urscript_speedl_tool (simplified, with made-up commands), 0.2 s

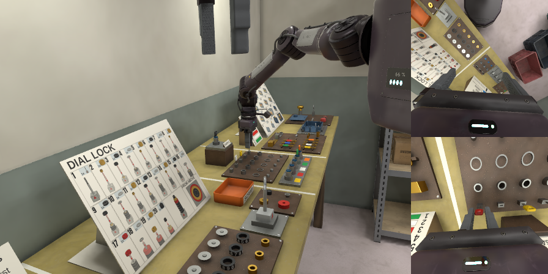R 174 425 1327, -1 100 0, -43 0 -90, 25. L 24 -4 449, 0 100 0, 31 0 -95, 110. Base. Camera 471, -2 27 96, 100 6 0

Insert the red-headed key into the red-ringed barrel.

right: speedl(in_tool([0.000, 0.000, 0.000, 0.00, 0.00, 0.00]), a=5)
right: rq_move(255)
left: speedl(in_tool([0.000, 0.000, 0.000, 0.00, 0.00, 0.00]), a=5)
left: rq_move(0)
set_base([0.000, 0.000, 0.00])
